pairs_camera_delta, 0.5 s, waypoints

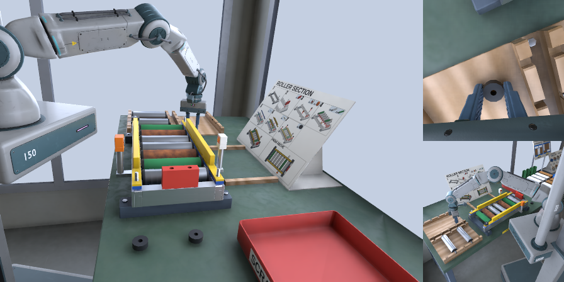R -87 -62 1167, -9 93 35, -100 -9 0, 29. Base. Camera 367, 9 -93 -34

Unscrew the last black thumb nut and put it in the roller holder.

position x=+1 y=-12 z=-4 grip=+17 | base forward=+0 left=+0 turn_left=+0.0
